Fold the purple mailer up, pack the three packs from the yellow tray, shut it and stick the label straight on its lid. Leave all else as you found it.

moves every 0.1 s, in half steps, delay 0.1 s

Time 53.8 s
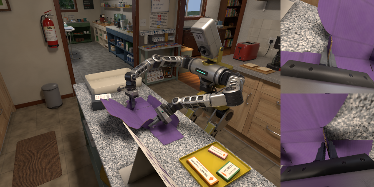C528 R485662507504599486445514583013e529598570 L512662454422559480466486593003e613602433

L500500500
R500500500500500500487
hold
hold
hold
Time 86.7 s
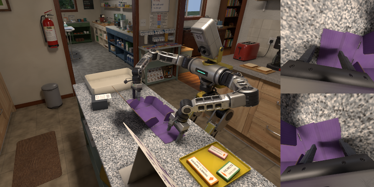C528 R491667542497597475455521587075e527598617 L545667438478597512455479587076e628599428

hold
L499500502
hold
R488504505507500504500 L494502499491500495500
R468510515523498512500 L482508495477500488500
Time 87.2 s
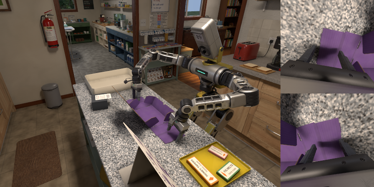C528 R491667542497597476455520587075e527597616 L545667438478597511454480587076e626598428

R464512517525498513500 L478512495475500487500
R480512508512500506500 L488512498
R496514503 L498512499496498498500
R502514501 L503514499
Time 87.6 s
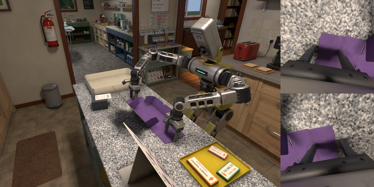C528 R485670544491599489453506588075e525597611 L542669437485599498453494588076e619597431

R500510500 L500512500
R500510500 L500508500
hold
hold
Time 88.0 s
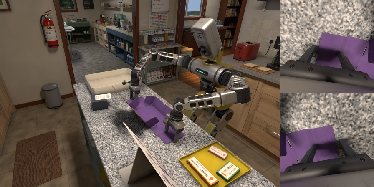C528 R485670544490599489453505588075e525597610 L542670437485599497453495588075e619597431

R504506497 L500504504504500502500
R506504492496500495500 L501502507505500503500
R511502488 L498502512
R513504484 L495502518
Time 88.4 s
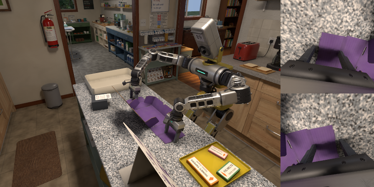C528 R485670544490599489453505588076e525597611 L542670437484599498453494588076e620597431

R509504487 L494502515
R506504488 L494502511
R506504488 L495502509
R506504489 L496502507
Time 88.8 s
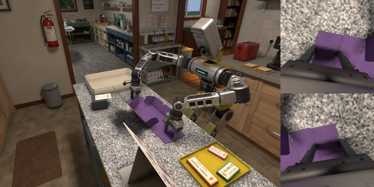C528 R487670542491599489453506588076e525597609 L541670440485599499453494588076e619597431

R506504489 L496502507
hold
L496502507
hold
R506502489 L496500507
R506494489 L496494507
